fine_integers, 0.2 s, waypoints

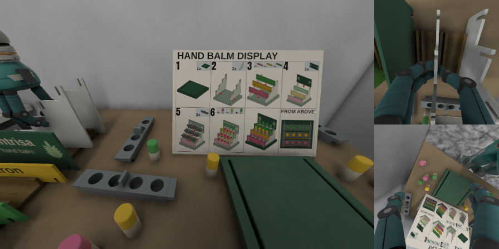R 268 -400 345, 1 1 -100, -54 84 0, 126, tips 0 -75 146, 12 74 147, -12 74 147. L 484 415 113, -3 0 -100, 100 1 -3, 0, tips 0 7 145, 12 -9 146, -12 -9 147. Base. Head 2 33. Camera 197 3 294, 84 2 -55, 3 -100 0
26785,-39978,34466,-8894,30016,37,12610,0,-7489,14558,1152,7365,14673,-1152,7364,14673,48443,41458,11309,-21988,-22196,374,0,0,739,14515,1152,-948,14602,-1151,-896,14672,0,0,0,280,5802

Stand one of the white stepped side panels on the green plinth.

26754,-39996,34492,-8893,30015,37,12610,0,-7487,14560,1152,7360,14675,-1151,7360,14675,48444,41458,12409,-21988,-22201,365,21,0,-1689,13083,1152,841,13724,-1151,1192,13679,0,0,0,280,5802
